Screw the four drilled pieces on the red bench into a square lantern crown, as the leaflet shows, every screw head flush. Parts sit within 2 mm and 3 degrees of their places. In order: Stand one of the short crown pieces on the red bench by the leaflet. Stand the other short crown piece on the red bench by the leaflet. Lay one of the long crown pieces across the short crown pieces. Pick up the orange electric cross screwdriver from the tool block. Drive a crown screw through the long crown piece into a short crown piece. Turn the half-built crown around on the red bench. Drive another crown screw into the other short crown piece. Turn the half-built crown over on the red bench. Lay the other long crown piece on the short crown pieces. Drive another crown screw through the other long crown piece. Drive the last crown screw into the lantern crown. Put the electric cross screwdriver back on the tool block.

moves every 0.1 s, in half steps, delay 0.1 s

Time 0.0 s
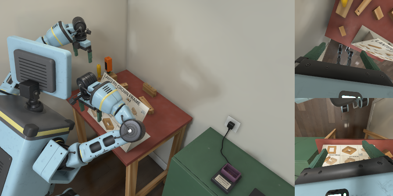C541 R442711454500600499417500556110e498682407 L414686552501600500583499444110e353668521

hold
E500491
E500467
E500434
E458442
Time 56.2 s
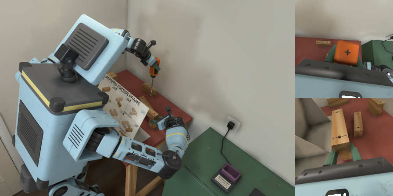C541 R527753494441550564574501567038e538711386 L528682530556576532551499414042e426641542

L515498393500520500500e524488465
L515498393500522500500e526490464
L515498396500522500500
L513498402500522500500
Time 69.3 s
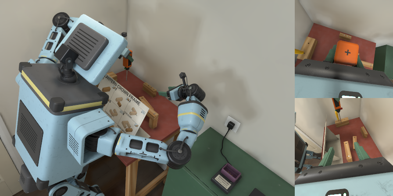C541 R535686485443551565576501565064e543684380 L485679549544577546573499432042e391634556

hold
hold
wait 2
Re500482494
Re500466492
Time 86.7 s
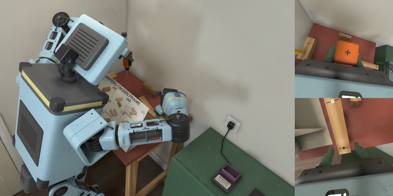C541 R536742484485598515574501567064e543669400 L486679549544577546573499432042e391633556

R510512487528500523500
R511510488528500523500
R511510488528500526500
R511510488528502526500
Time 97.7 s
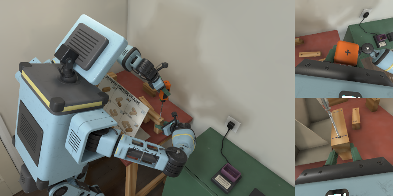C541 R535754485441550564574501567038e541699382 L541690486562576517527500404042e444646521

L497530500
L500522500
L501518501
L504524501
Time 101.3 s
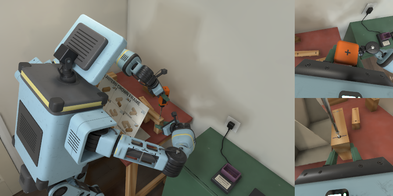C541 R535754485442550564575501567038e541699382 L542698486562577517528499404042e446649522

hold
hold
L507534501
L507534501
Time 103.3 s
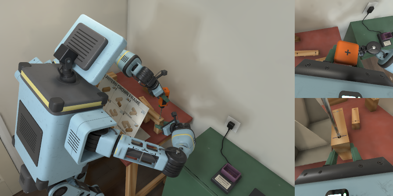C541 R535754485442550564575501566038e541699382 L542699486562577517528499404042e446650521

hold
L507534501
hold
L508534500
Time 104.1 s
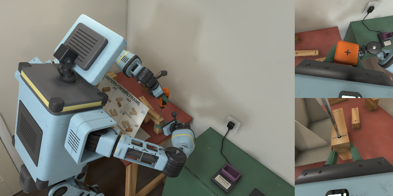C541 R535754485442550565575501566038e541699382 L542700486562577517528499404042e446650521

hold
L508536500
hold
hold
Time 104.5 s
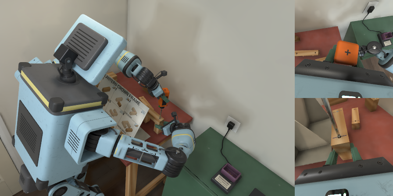C541 R535754485442550565575501566038e541699382 L542700486562577517528499404042e446650521

L507536501
hold
L507536501
hold
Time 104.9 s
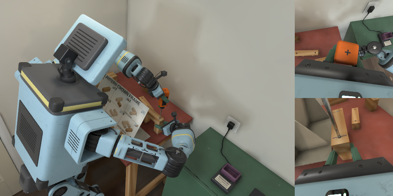C541 R535754485442550565575501566038e541699382 L542701486562577517528499404042e446650521

hold
hold
hold
hold
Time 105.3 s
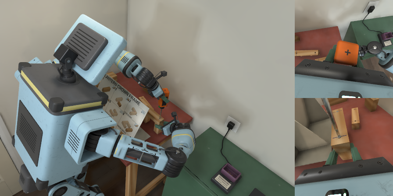C541 R535754485442550565575501566038e541699382 L542701486562577518529499404042e446650521

hold
hold
hold
hold
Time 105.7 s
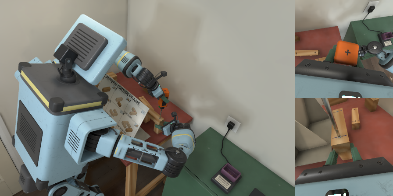C541 R535754485442550565575501566038e541699382 L542701486562577518529499404042e446650521

hold
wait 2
L506510500501504499500
L503488503
L499468524500502500500
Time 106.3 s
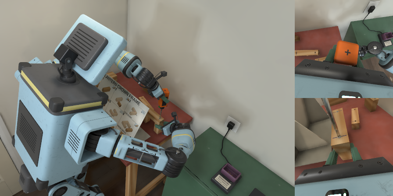C541 R535754485442550565575501566038e541699382 L542701486561577517528499404042e446650522

L494456555
L491476579
L491502594
L493518601
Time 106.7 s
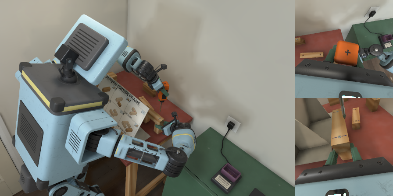C541 R535753485441550563574501567038e541698382 L541695499562577517528499404042e440649531

L494520602
L493518601
L493516601
L493518601
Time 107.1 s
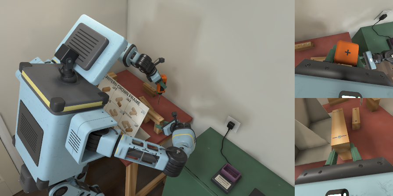C541 R535753485441550564574501567038e541698382 L539699521562577517528499404042e434654542

L493518601
L493518601501502499500
L493516601
L493518601
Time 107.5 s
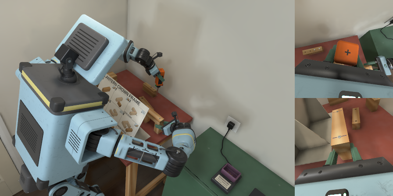C541 R535753485441550564574501567038e541698382 L538703543562576517527499404042e428659550

L493516601
L493518598
L493516592
L493512571
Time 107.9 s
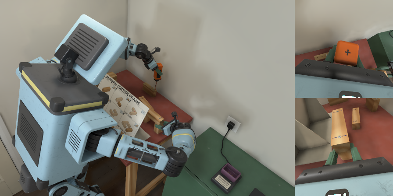C541 R535753485441550564574501567038e541698382 L537706562562576517527499404042e425664553

L496506548
L499502524
L499502507
hold
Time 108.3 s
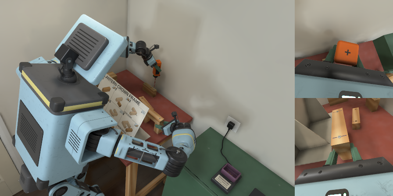C541 R535753485441550564574501567038e541698382 L536708573562576517527499404042e425668554

hold
R499484501497500497500
R499468501491500492500
R497458503484500485500
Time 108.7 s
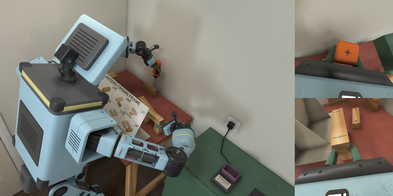C541 R535751485442552563574501567038e542695382 L536708573562576517527499404042e425668554

R494458503478500482500e510440510
R494456503475500479500
R496458504475498477500
R493464504475498477500
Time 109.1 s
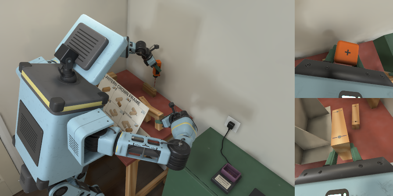C541 R535744485450568554574501567038e543685383 L536708573562576517527499404042e425668554

R495466506474500478500
R493470507474500478500
R493472507475500477500
R493474507475500477500
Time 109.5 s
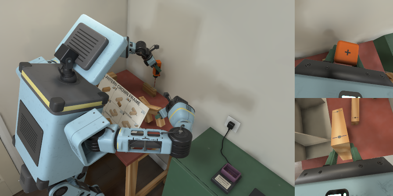C541 R533736487466587536574501567038e544672392 L536708573562576517527499404042e425668554

R492476509474500478500e493448551
R490480510474500478500e489448558 L500498500500502500500
R490482510475500477500
R490484510475500477500
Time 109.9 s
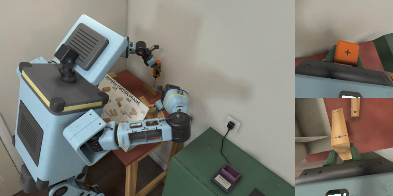C541 R532731489483597518574501567038e542661404 L536708573562576517526499404042e425668554

R489490509475500477500
R489492512475500477500 L499498499
R490492513475500477500
R489498512472500477500
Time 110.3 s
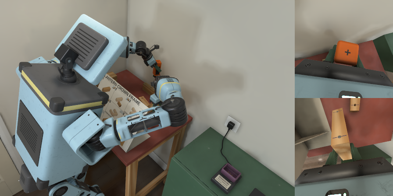C541 R530730491501600499574500567038e537654419 L536708573562576517526499404042e425668554

R488500513472500477500
R488506513474498478500
R488510513474498478500
R489514512474500478500
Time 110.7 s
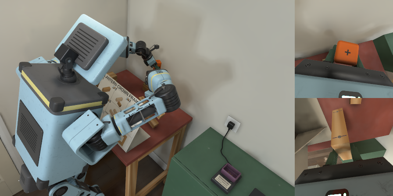C541 R528730493516597481574501567038e531652431 L536708573562576517526499404042e425668554

R489514512477500478500e455502568
R490510510483500484500
R493504507487500488500
R497502503
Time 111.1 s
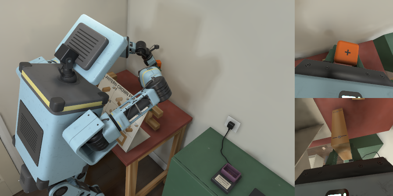C541 R526733496531588464574501567038e521654446 L536708573562576517526499404042e425668554

hold
hold
hold
R499506499499500499500
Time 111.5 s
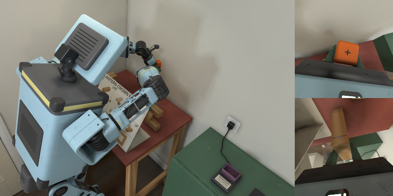C541 R526733496532587463574501567038e521654447 L536708573562576517526499404042e425668554

R499512499497500500500
R499514499
R500508500
R500504500
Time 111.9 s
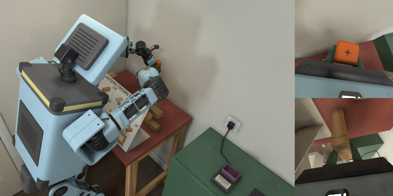C541 R525736496532586461574502567038e521656448 L536708573562576517526499404042e425668554

hold
hold
hold
R500504500500500500527
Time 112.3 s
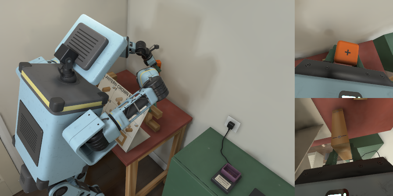C541 R525736496532586461574502567038e521656448 L536708573562576517526499404042e425668554

hold
hold
hold
hold
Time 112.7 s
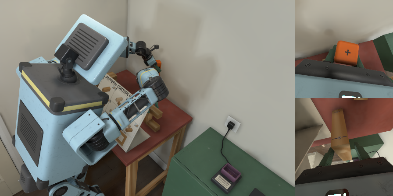C541 R525736496532586461574502567065e521656448 L536708573562576517526499404042e425668554

hold
hold
hold
R501498499
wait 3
R500502500509500505500
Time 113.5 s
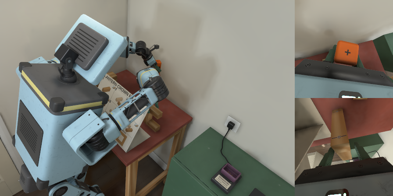C541 R526736496532586461574502567065e521656448 L536708573562576517526499404042e425668554

R501502499514500511500
R503504497520500516500
R501506496526500522500
R501504496529500525500
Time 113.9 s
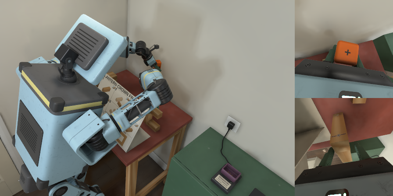C541 R526737496522594474574501567065e527656439 L536708573562576517526499404042e425668554

R503504497529500525500
R503504497528500526500
R501504496528500526500
R503504494529500525500
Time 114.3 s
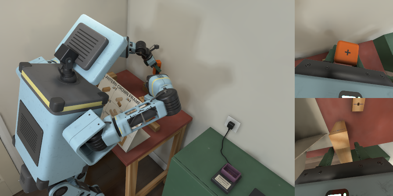C541 R526738495503600495574501567065e536659425 L536708573562576517526499404042e425668554

R503504494529500525500
R504502496528500526500
R504502496528500526500e521530437
R504500496528500526500
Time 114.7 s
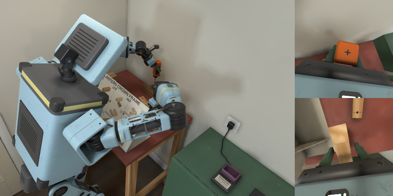C541 R527739494485598516574501567065e541665411 L536708573562576517526499404042e425668554

R503498494528500526500
R503498494529500525500
R504500496529500525500
R504498496528500526500
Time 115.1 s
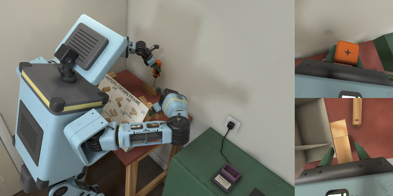C541 R528738493467587535574501567065e544673398 L536708573562576517526499404042e425668554

R504498496528500526500
R503496494529500525500
R503496494528500526500
R504496496526500525500
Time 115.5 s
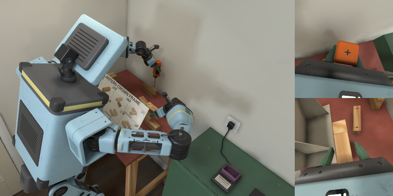C541 R528738492451570552574501568065e544683388 L536708573562576517526499404042e425668554

R504498496525500523500
R503496497520500519500
R501496496515500514500
R500498497509500505500
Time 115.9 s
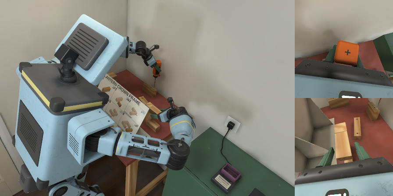C541 R529737492443556561574502568065e543690385 L536708573562576517526499404042e425668554

R500500500503502503500
hold
R500500500500500500460
R500500500500500500460
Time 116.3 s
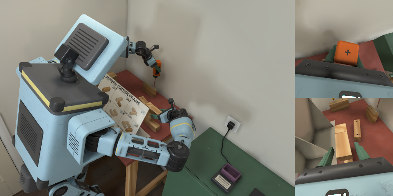C541 R529737491442553562574501567060e543691383 L536708573562576517526499404042e425668554

R500500500500500500460
R499500499500500500460
R499500499500500500490
R499500499500500500490
R500500500500500500490
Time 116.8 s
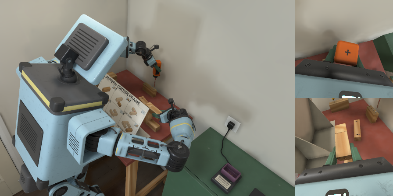C541 R529737491443553563574501567037e543691383 L536708573562576517526499404042e425668554

hold
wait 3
R499488501496500496500e503480506
R496474504491500492500
R492468509484500485500
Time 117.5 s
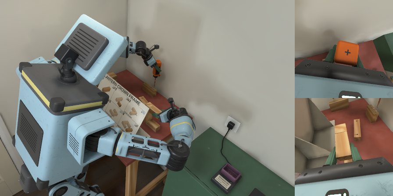C541 R529734492444557561574501567037e543688384 L536708573562576517526499404042e425668554

R488474510478498482500
R488476513477498478500
R488480513475500477500
R488484513475500477500
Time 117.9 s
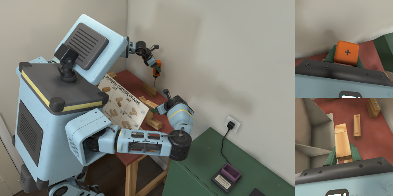C541 R527730494455575548574501567037e544677391 L536708573562576517526499404042e425668554

R489490512475500477500
R489494512474500475500e493444554
R488496513474500475500
R488498513475500477500
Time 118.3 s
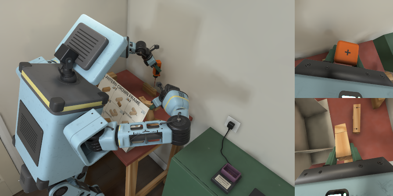C541 R525729496468588534574501567037e543669399 L536708573562576517526499404042e425668554

R489502512474500478500
R489506512472500477500
R489508512474500475500
R489512512475500477500
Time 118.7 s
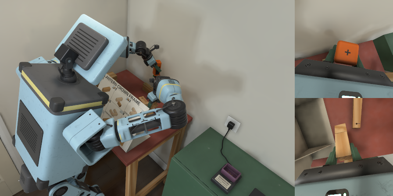C541 R522730499487598513574501567037e539659417 L536708573562576517526499404042e425668554

R490514510475500477500
R490518510474500475500
R492520509474500475500
R490524510474500475500
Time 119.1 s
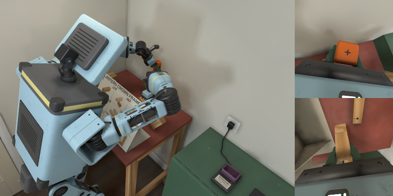C541 R520734502505600494574501567037e532656432 L536708573562576517526499404042e425668554

R492528509474498475500e454500575
R490532507472498477500e451506572
R492532506474498478500
R493534504475498477500
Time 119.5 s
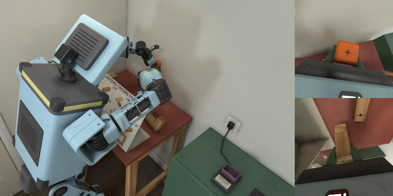C541 R519741503522594474574501568037e522658448 L536708573562576517526499404042e425668554

R493534504477498475500
R493528504481498482500
R494518503487498488500
hold
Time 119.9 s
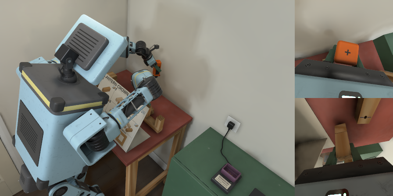C541 R517747504535586462573501569037e513664458 L536708573562576517526499404042e425668554

R499502499497500497500
R501498499499500499500
hold
R500498500
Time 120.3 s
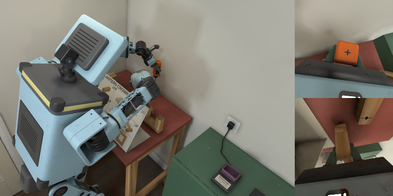C541 R517747504536585462573501569037e513664458 L536708573562576517526499404042e425668554

hold
R497500500
R497508500
R499514501
R500512500
